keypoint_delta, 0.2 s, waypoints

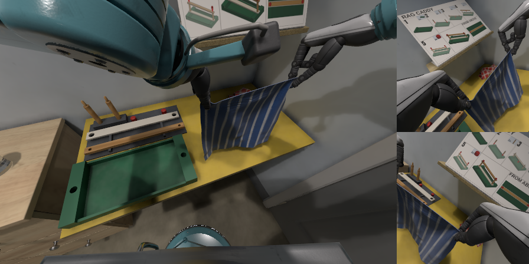R 244 183 311, -17 98 -6, -42 -2 91, 0, tips 15 39 125, 16 53 126, 7 45 63. L 17 182 227, 29 95 10, 2 10 -99, 0, tips 15 -40 125, 17 -51 126, 6 -45 63. Base. Head -2 52. Camera 480, 0 79 62, 100 0 0

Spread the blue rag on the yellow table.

R500500500504500496500500504t501514495i503487495m500499501 L500500500500500500500500500t501486495i502512496m500501501 B500500500 E500499
